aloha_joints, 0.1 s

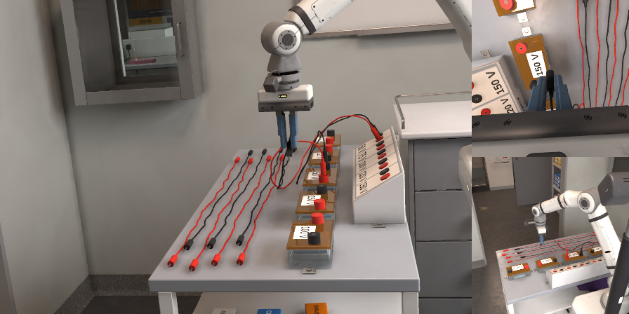R joints -28 29 92 -2 60 123, 556 254 188, 0 -4 -100, 100 -8 0, 11. Torso joints 518. Camera 351 1624 516, 22 -94 -25, -97 -21 -9
[-0.485, 0.503, 1.613, -0.035, 1.045, 2.151, 0.10, 0.518]

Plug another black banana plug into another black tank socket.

[-0.521, 0.482, 1.649, -0.176, 1.133, 2.271, 0.00, 0.518]
